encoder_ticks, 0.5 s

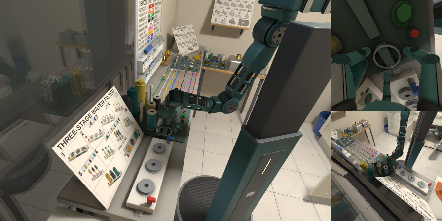R joints -84 10 95 -40 -96 -107, 185 359 28, 0 0 -100, -100 -7 0, 86, tips 0 -51 152, 45 26 152, -45 26 152. Torso joints 764. Base. Camera -564 664 697, 77 -30 -56, -31 -95 9
1089,2165,3132,1598,955,828,86,0,-51,152,45,26,152,-45,26,152,764,0,0,2048

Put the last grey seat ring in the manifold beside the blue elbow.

1089,2162,3099,1600,983,850,83,0,-48,152,41,25,152,-42,25,152,764,0,0,2048
